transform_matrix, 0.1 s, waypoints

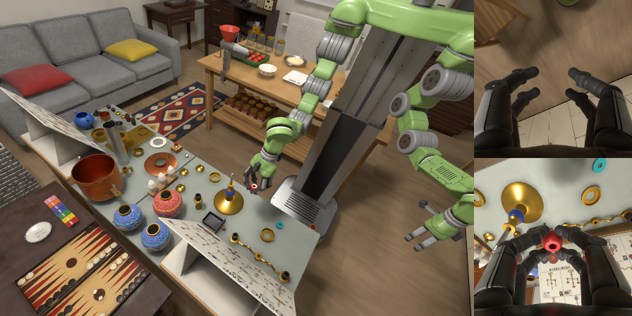R 616 -179 209, 24 -5 -97, 23 97 1, 6, tips 19 -12 145, 18 10 145, -18 10 145, -18 -10 145. L 414 390 183, 0 0 -100, -86 52 0, 42, tips 18 29 146, 18 -29 147, -18 -29 147, -18 29 147. Base. Camera 1093 6 883, -60 -35 -72, -58 81 10
right matrix: -0.943 0.235 0.236 0.616 0.229 0.972 -0.050 -0.179 -0.241 0.007 -0.970 0.209; gripper: 0.006; thumb: 0.019 -0.012 0.145; index: 0.018 0.010 0.145; middle: -0.018 0.010 0.145; ring: -0.018 -0.010 0.145
left matrix: -0.518 -0.855 0.002 0.414 -0.855 0.518 -0.004 0.390 0.003 -0.004 -1.000 0.183; gripper: 0.042; thumb: 0.018 0.029 0.146; index: 0.018 -0.029 0.147; middle: -0.018 -0.029 0.147; ring: -0.018 0.029 0.147
base: 0.000 0.000 0.000

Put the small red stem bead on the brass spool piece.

right matrix: -0.923 0.312 0.224 0.614 0.303 0.950 -0.075 -0.252 -0.236 -0.001 -0.972 0.237; gripper: 0.000; thumb: 0.019 -0.001 0.141; index: 0.018 -0.006 0.137; middle: -0.018 -0.005 0.138; ring: -0.018 0.005 0.138
left matrix: -0.518 -0.855 0.002 0.414 -0.855 0.518 -0.004 0.390 0.003 -0.003 -1.000 0.183
